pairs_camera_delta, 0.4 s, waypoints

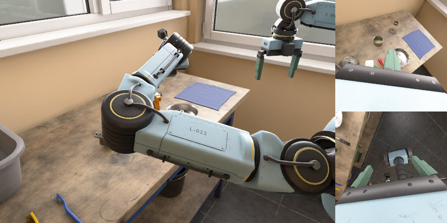R 363 -125 798, 0 87 50, 99 -8 13, 110. L -10 -151 857, -17 10 98, 98 -11 18, 0. Camera 580, -1 -87 -50

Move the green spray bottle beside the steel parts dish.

R: position x=+0 y=+0 z=+0 | L: position x=-10 y=+30 z=-34 rotation rx=-0.1 ry=-6.8 rz=-3.9 grip=+40
